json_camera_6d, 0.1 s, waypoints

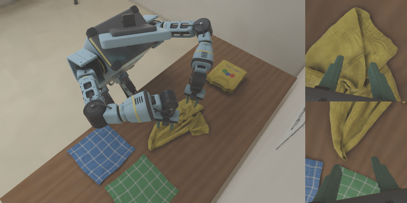R 60 121 1084, -3 60 80, 99 13 -6, 51. L 236 6 1342, -4 61 79, 93 31 -19, 43. Base. Camera 1903, 4 -61 -79
{"right": {"position": [0.060, 0.121, 1.084], "rotation": [0.136, -0.787, 0.602, 0.990, 0.129, -0.056], "gripper": 0.051}, "left": {"position": [0.236, 0.006, 1.342], "rotation": [0.365, -0.730, 0.578, 0.930, 0.315, -0.190], "gripper": 0.043}, "base": [0.000, 0.000, 0.000]}

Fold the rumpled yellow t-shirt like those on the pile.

{"right": {"position": [0.059, 0.122, 1.085], "rotation": [0.142, -0.788, 0.599, 0.989, 0.134, -0.058], "gripper": 0.051}, "left": {"position": [0.239, 0.031, 1.374], "rotation": [0.368, -0.729, 0.577, 0.929, 0.319, -0.190], "gripper": 0.043}, "base": [0.000, 0.000, 0.000]}
